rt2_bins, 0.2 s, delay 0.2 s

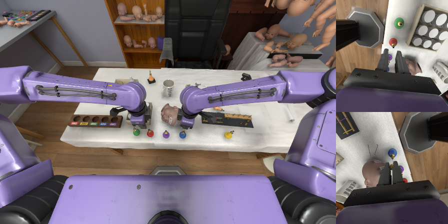R 356 -87 146, 0 -1 -100, -97 25 0, 10. L 355 117 165, 0 0 -100, 100 0 0, 22. Base. Head 0 58. Camera 119 1 651, 53 0 -85, 0 -100 0

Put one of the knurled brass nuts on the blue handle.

0 128 128 128 128 128 128 255 128 128 128 128 128 128 196 128 128 128 128 128
